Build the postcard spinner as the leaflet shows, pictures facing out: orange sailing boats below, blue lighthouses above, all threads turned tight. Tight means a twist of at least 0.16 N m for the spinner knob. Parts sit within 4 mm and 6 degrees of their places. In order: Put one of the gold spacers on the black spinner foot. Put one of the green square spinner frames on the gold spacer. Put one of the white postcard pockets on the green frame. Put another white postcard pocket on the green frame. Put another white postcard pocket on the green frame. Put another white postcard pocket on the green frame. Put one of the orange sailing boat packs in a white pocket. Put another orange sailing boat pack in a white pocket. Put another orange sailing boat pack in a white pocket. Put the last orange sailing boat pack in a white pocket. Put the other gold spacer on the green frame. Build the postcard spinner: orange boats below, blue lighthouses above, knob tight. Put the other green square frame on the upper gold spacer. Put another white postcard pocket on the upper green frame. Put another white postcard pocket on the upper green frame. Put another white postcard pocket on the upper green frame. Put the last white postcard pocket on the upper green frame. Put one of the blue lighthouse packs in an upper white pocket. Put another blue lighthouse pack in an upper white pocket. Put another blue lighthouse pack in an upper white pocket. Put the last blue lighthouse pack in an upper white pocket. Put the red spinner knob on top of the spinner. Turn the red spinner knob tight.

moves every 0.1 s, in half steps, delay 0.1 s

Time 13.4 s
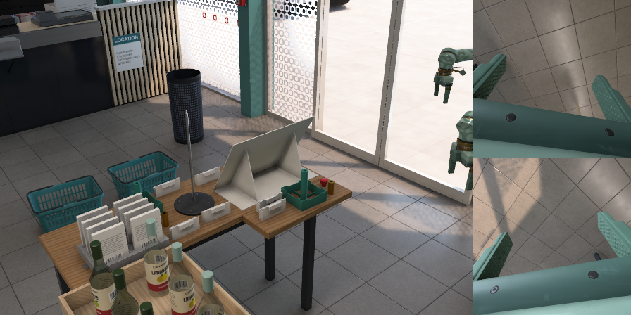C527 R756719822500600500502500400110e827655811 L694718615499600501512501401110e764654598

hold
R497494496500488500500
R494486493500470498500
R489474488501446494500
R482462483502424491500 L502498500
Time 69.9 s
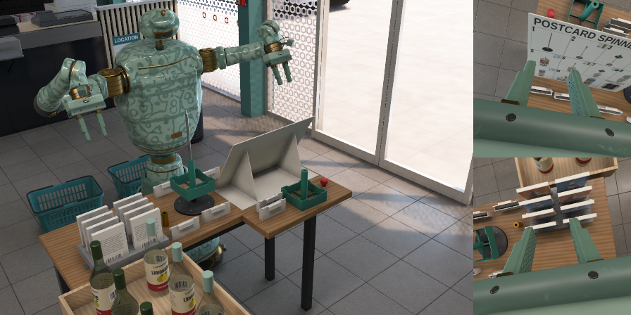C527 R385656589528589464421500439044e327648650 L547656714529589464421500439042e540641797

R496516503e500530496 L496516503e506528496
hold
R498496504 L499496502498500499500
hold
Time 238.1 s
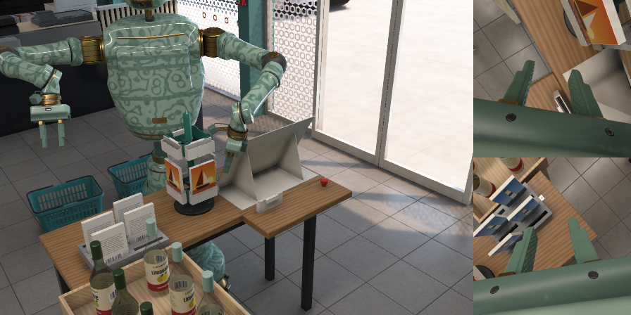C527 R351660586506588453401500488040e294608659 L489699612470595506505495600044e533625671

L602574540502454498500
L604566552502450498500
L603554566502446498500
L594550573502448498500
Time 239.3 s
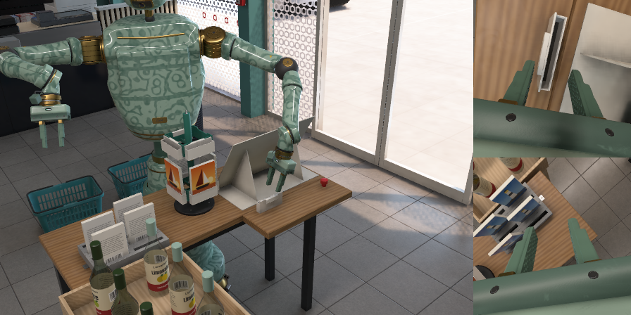C527 R351660586505588453401500488040e294608659 L529732635473596490439491579044e546636697

L500538498498500500500
L500552498
L500554500
L500552502
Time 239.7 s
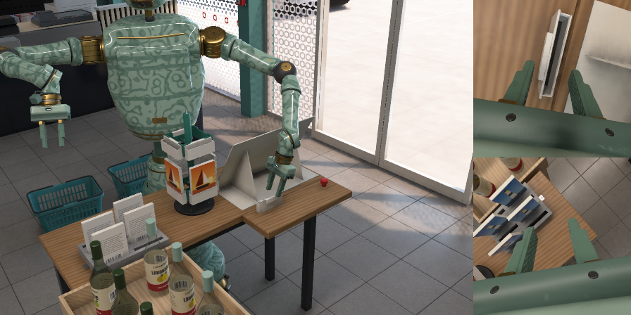C527 R351660586505588453401500488040e294608659 L529739634473596489440492579044e544640695

L500546502
L500528500
hold
hold
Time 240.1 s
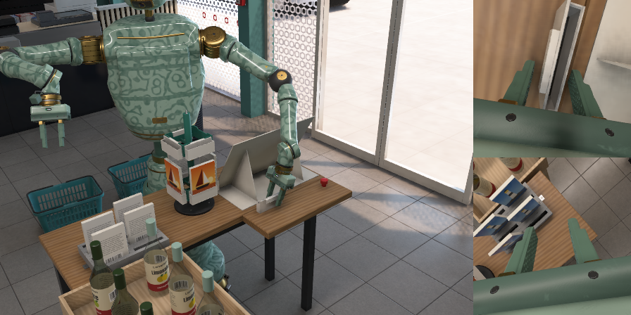C527 R351660586505588453401500488040e294608659 L530748634473596489440492579044e540647693

L500498502500500500493
hold
L500500500500500500493
hold
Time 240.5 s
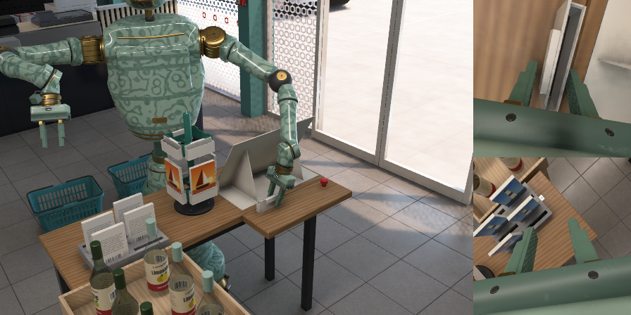C527 R351660586505588453401500488040e294608659 L530748634473596489440492579037e540647693

L498500500500500500493
hold
L500498502500500500495
hold
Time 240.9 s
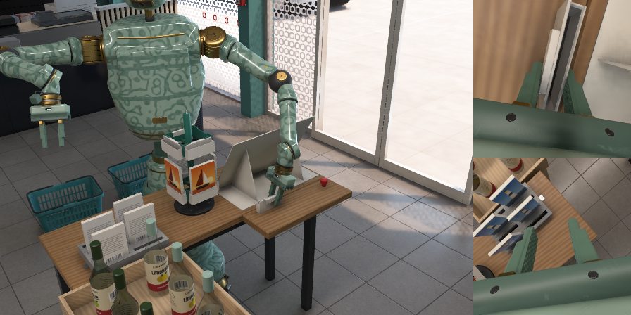C527 R351660586505588453401500488040e294608659 L529749634473596489440492579027e540647693

hold
hold
L498476498e510480499
L496452496500502500500
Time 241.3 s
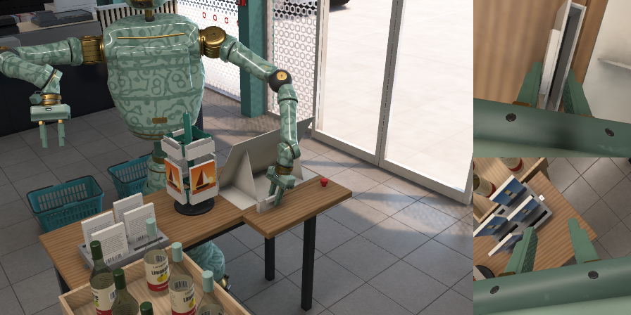C527 R351660586505588453401500488040e294608659 L529748634473596489440492579026e540647693

L487426491500508500500
L475408488500514500500
L466388483500518500500
L462376480500522500500
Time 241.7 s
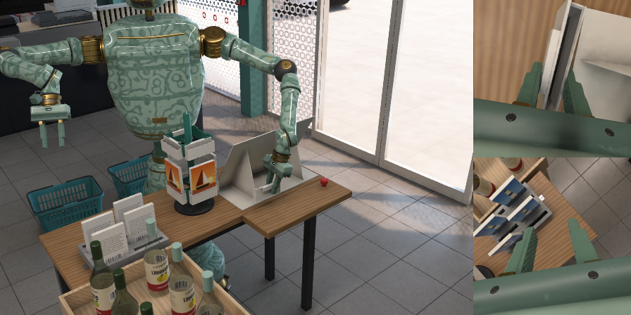C527 R351660586505588453401500488040e294608659 L526732632473596491445493583026e545637694

L458370478500526500500
L454368478500526500500
L450368481500528500500
L446370483500532502500
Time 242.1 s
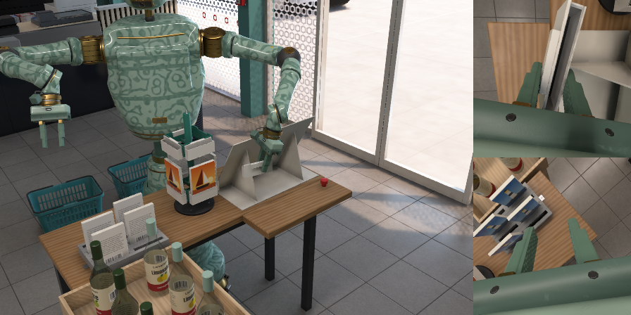C527 R351660586505588453401500488040e294608659 L517705628472596495461494592026e548626696

L442370486500536502500
L437372492500540500500e491452471
L428382505500546500500e487450465
L419398518500554500500
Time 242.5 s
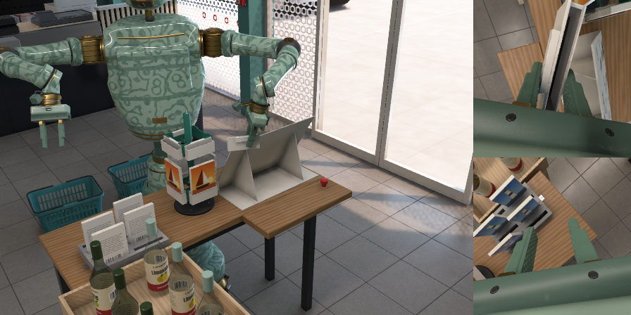C527 R351660586505588453401500488040e294608659 L504678626472596502486494599026e547616692

L413428539498564500500
L407458559498572502500
L405482580498582502500
L406494592498590504500
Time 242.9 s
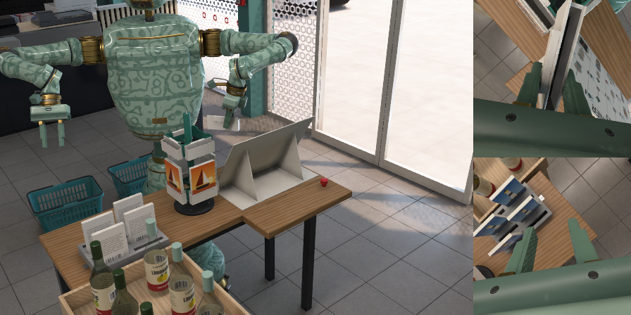C527 R351660586505588453401500488040e294608659 L486665636476596512533496594026e544609686

L422514584498582504500
L442534566500564502500
L465548538500536502500
L483548512500514502500
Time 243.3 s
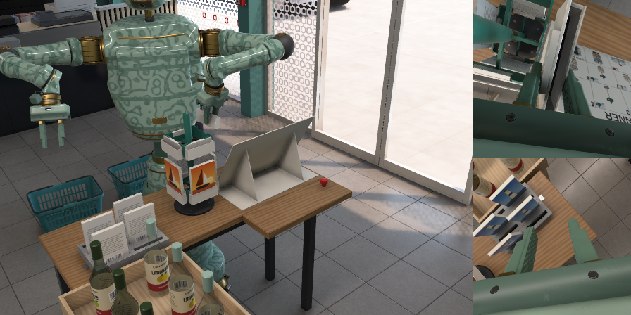C527 R351660586505588453401500488040e294608659 L471670651485596522577497564026e540609679

L494530503
L498510500
hold
hold
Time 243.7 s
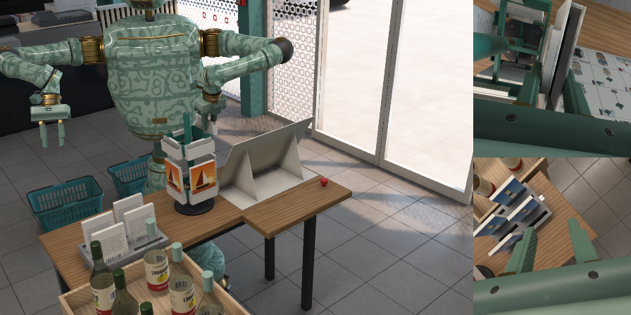C527 R351660586505588453401500488040e294608659 L470675652485596522578498562026e539612677

L496504496504500498500
L491510493505500493500
L491518493505500493500
L496526496
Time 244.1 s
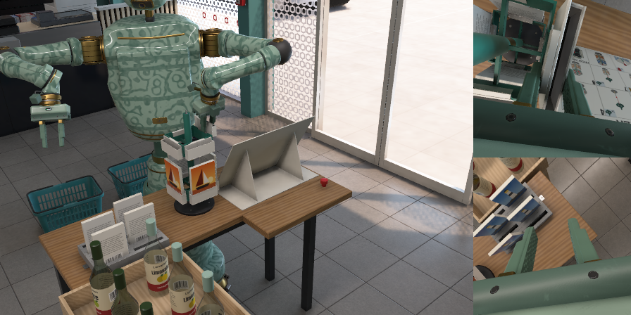C527 R351660586505588453401500488040e294608659 L469677650487596525578494562026e537612674

L498530500
L500528502
L500524500
L500522500
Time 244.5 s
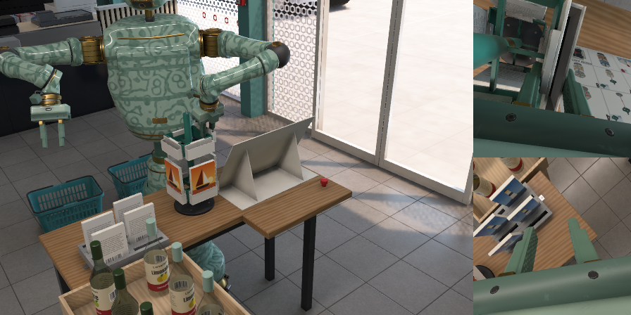C527 R351660586505588453401500488040e294608659 L469683650488596526578493562026e535615672

L500522500
L500518502
L500510502500502500500
L500504500
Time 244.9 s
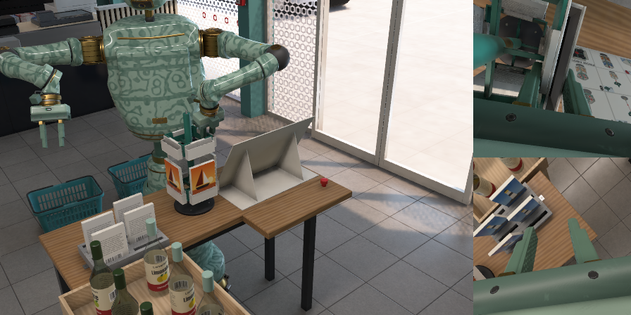C527 R351660586505588453401500488040e294608659 L469687650488596526578493562026e535617672

L500500498500502500500
hold
hold
R484512500502514500496 L500500502500500500513
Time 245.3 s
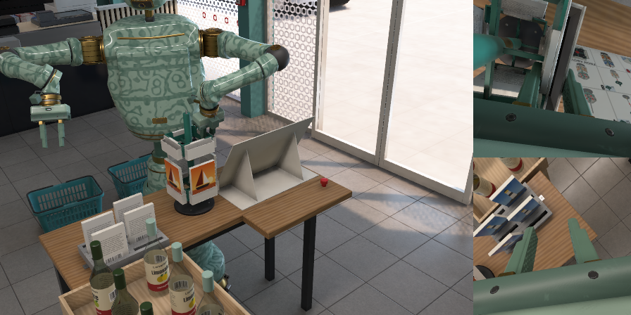C527 R351660586505588453401500488040e294608659 L469687650488596526579493561026e535618672

R466530497502534500493 L500496502
R441552496504556500500 L500478500
R423568497504574500493 L500456500
R411578499504586498500 L502440498500496500500
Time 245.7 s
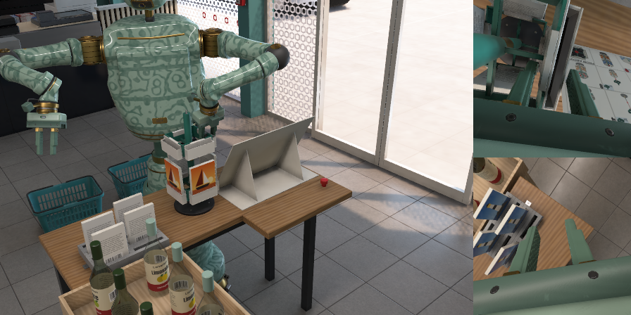C527 R342668585492589456402500518026e295610659 L469684650488596526579493561039e535617672

R409580499504590498500e514520483 L505434493500488500500
R408582501506592497500 L518434480502462502500
R410582501506592495500 L531436463503434506500
R416580502504588496500 L540446452503414508500
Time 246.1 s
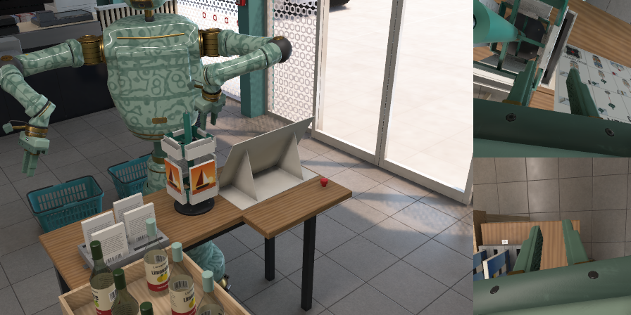C527 R322686585470591473433500574026e297615656 L471671647483596523566494575039e538611675

R424574503502582496500 L545456445501406508500
R440558502500564496500 L547468441501404508500
R458540502500544498500 L545480441499402508500e522504544
R478518502500524500500 L546490439495402507500
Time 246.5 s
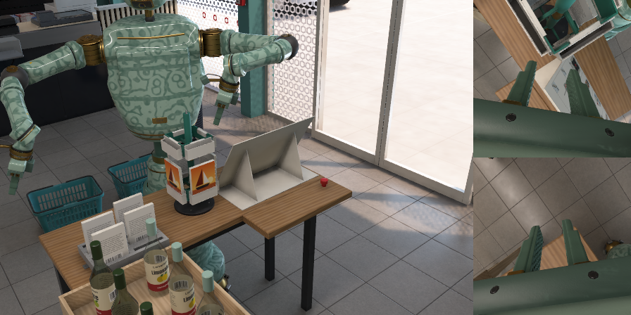C527 R308700585463593493481500598026e302623652 L480662635466594506504495600039e545611686

R494504503500508500500 L548498439495402507500
R500498500 L550502439492402505500
L554500438492402503500
L556498440492404503500
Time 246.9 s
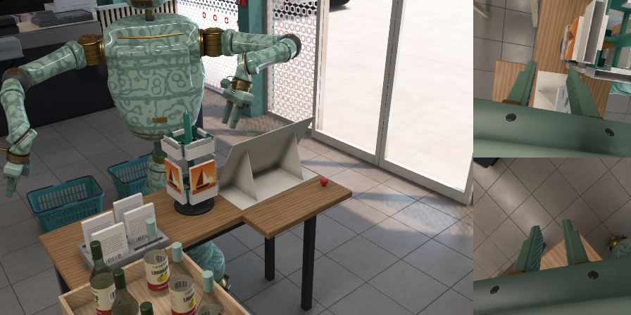C527 R306701585463593495488500599026e303625651 L491662622468592477437497578039e548613694

L559498442490404501500
L559496446490406499500
L557494450492410497500
L546494461494428497500e489492473
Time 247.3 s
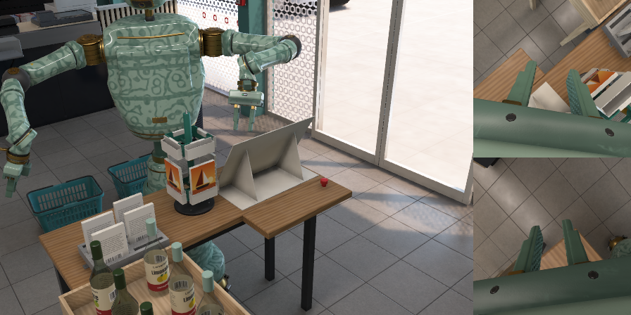C527 R306701585463593495487500599026e303625651 L504661610490590457402498519039e548614695

L532496473494450497500e492490481
R500500502 L517496486496474496500
L506498497
hold
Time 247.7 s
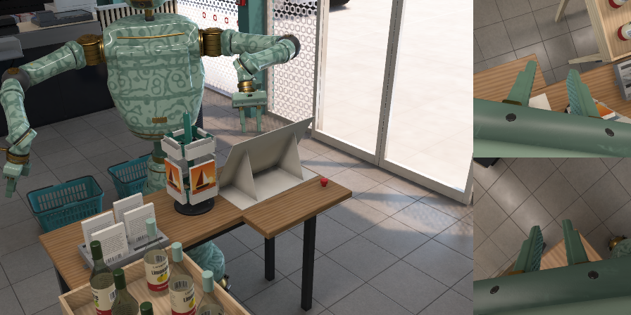C527 R306701585463593495487500599026e303625651 L510660605506588453401500488039e547613691

L500500502500500500500
B500500501
B500500508
B500500520
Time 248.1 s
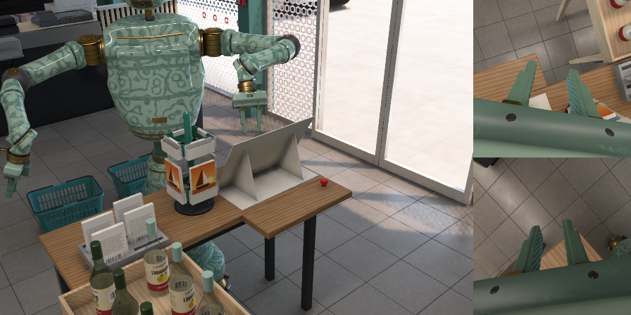C527 R306701585463593495487500599026e303625651 L510660605506588453401500488039e547613691

B500500536
B501500549
B501500560
B501500568
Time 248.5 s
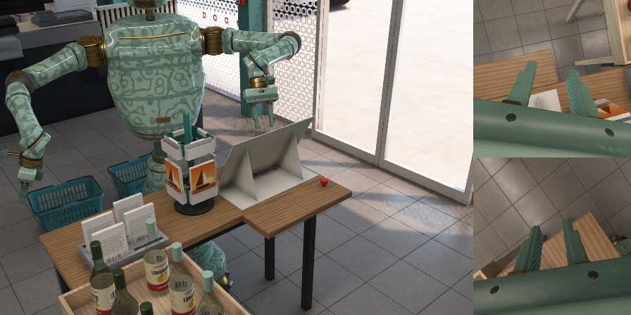C527 R323701573464593491476500597026e311625641 L523660617511588454403500476039e550613703

B500500574
B500500574
B500500572
B501500566
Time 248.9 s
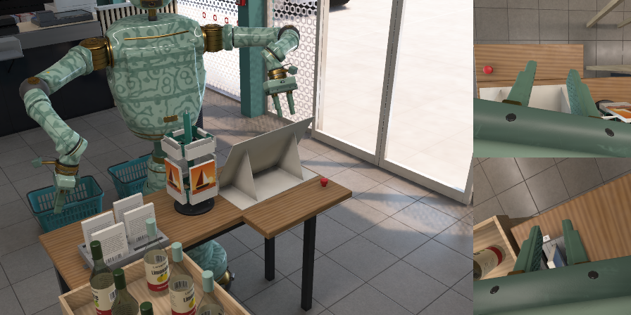C527 R358701557466593483456500590026e331625621 L544660643521588457410500456039e551613732

B501500559
B501500547
B500500534
B500500518
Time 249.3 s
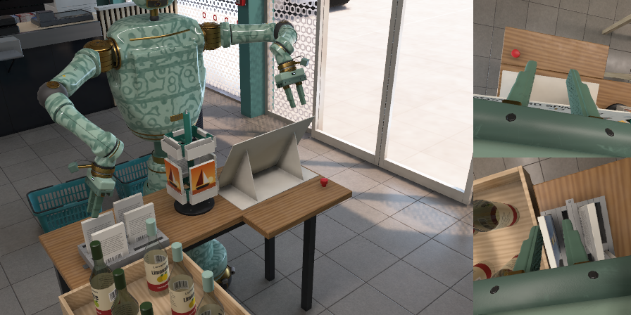C527 R386701550469593478442500581026e351625607 L556660664527588461418500442039e548613756

hold
hold
hold
hold
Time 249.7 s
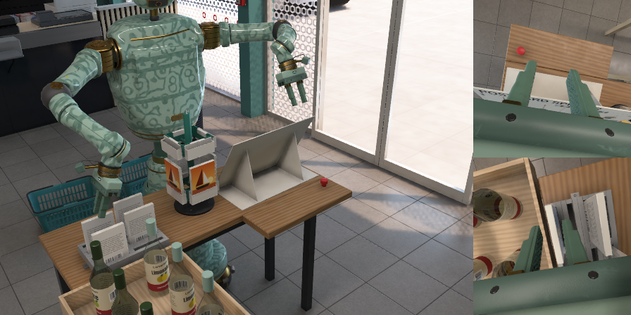C527 R389701550470593478440500580026e354625605 L557660667528588462419500441039e547613760

hold
R507492499
R515490496500498500500
R515506496
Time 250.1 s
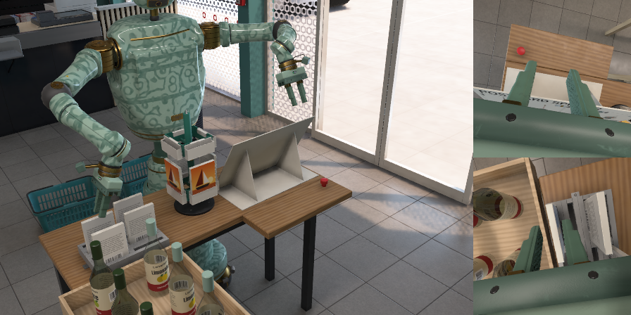C527 R390700549470593477440500580026e355625605 L557660667528588462419500441039e547613760

R507530499
R502540501
R500538500
R500522500
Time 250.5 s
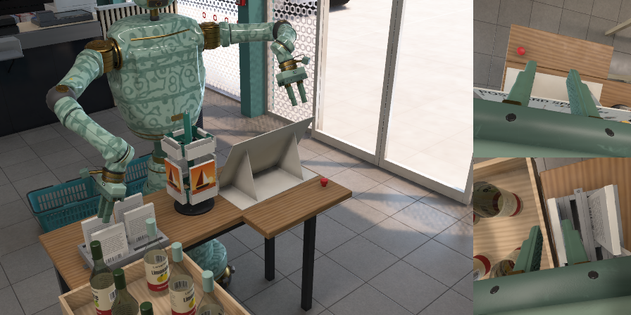C527 R391706549470593477440500580026e358627605 L557660667528588462419500441039e547613760

R499508502
hold
hold
R498518504501500498500
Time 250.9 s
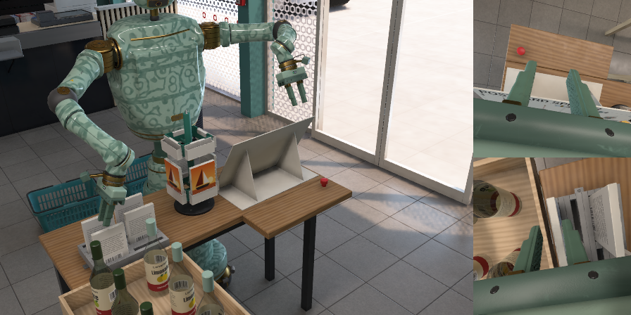C527 R391708549470593477440500580026e359629605 L557660667528588462419500441039e547613760

R497536507
R497548507
R498550504
R499548502
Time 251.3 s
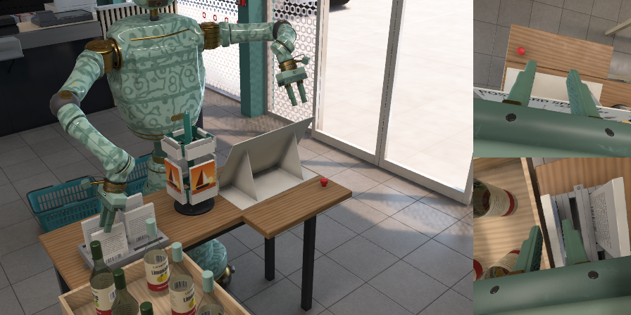C527 R391716550470593478440500580026e360632606 L557660667528588462419500441039e547613760

R501542503
R501524503
R500508500
hold
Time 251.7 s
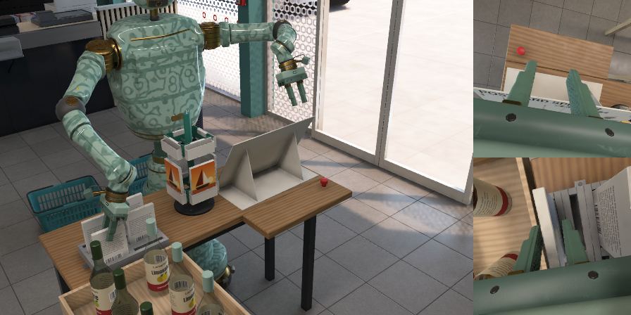C527 R391723550470593478440500580026e363637607 L557660667528588462419500441039e547613760

R499500502500500500493
hold
R499498502500500500493
hold
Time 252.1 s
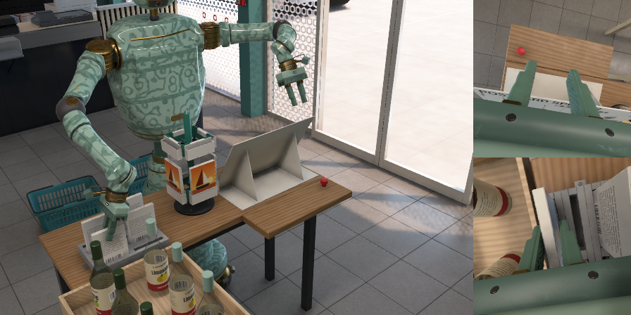C527 R391724550470593478440500580012e363638607 L557660667528588462419500441039e547613760

R500498500500500500496
hold
hold
hold
R498478499
